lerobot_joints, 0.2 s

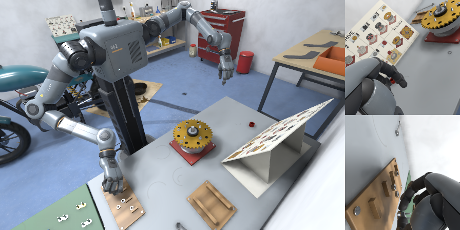R joints -20 52 -21 112 -30 -59 51, 450 -455 30, 12 -66 -74, 98 -4 20, 2, tips 17 32 108, 25 58 109, 6 45 67, -13 42 60. L joints 35 103 -47 119 109 -36 -20, 517 347 184, 0 0 -100, -76 65 0, 36, tips 17 -10 124, 27 -82 125, 6 -44 75, -13 -40 67. Torso joints 733. Base. Camera 851 -485 668, -51 56 -66, 77 63 -6
{"right_j1.pos": -20.4, "right_j2.pos": 51.9, "right_j3.pos": -21.3, "right_j4.pos": 111.7, "right_j5.pos": -30.5, "right_j6.pos": -58.9, "right_j7.pos": 50.5, "right_grip.pos": 2, "right_thumb_x.pos": 16.9, "right_thumb_y.pos": 32.4, "right_thumb_z.pos": 108.0, "right_index_x.pos": 24.9, "right_index_y.pos": 57.9, "right_index_z.pos": 109.1, "right_middle_x.pos": 5.6, "right_middle_y.pos": 44.6, "right_middle_z.pos": 67.0, "right_ring_x.pos": -13.4, "right_ring_y.pos": 41.7, "right_ring_z.pos": 59.8, "left_j1.pos": 34.8, "left_j2.pos": 102.9, "left_j3.pos": -47.1, "left_j4.pos": 118.5, "left_j5.pos": 108.7, "left_j6.pos": -36.5, "left_j7.pos": -19.6, "left_grip.pos": 37, "left_thumb_x.pos": 16.5, "left_thumb_y.pos": -10.3, "left_thumb_z.pos": 123.8, "left_index_x.pos": 26.7, "left_index_y.pos": -81.6, "left_index_z.pos": 125.2, "left_middle_x.pos": 5.6, "left_middle_y.pos": -43.9, "left_middle_z.pos": 75.0, "left_ring_x.pos": -13.1, "left_ring_y.pos": -40.2, "left_ring_z.pos": 66.9, "t1.pos": 732.9, "forward.pos": 0.0, "left.pos": 0.0, "turn_left.pos": 0.0}

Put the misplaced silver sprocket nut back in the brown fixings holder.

{"right_j1.pos": -20.4, "right_j2.pos": 51.8, "right_j3.pos": -21.4, "right_j4.pos": 111.5, "right_j5.pos": -30.5, "right_j6.pos": -58.8, "right_j7.pos": 50.5, "right_grip.pos": 0, "right_thumb_x.pos": 17.2, "right_thumb_y.pos": 36.4, "right_thumb_z.pos": 106.1, "right_index_x.pos": 24.9, "right_index_y.pos": 53.8, "right_index_z.pos": 107.1, "right_middle_x.pos": 5.6, "right_middle_y.pos": 44.6, "right_middle_z.pos": 66.9, "right_ring_x.pos": -13.3, "right_ring_y.pos": 41.7, "right_ring_z.pos": 59.7, "left_j1.pos": 34.8, "left_j2.pos": 102.9, "left_j3.pos": -47.1, "left_j4.pos": 118.5, "left_j5.pos": 108.7, "left_j6.pos": -36.5, "left_j7.pos": -19.6, "left_grip.pos": 37, "left_thumb_x.pos": 16.4, "left_thumb_y.pos": -10.4, "left_thumb_z.pos": 123.8, "left_index_x.pos": 26.4, "left_index_y.pos": -81.8, "left_index_z.pos": 125.2, "left_middle_x.pos": 5.6, "left_middle_y.pos": -43.9, "left_middle_z.pos": 75.4, "left_ring_x.pos": -13.1, "left_ring_y.pos": -40.2, "left_ring_z.pos": 67.1, "t1.pos": 732.9, "forward.pos": 0.0, "left.pos": 0.0, "turn_left.pos": 0.0}
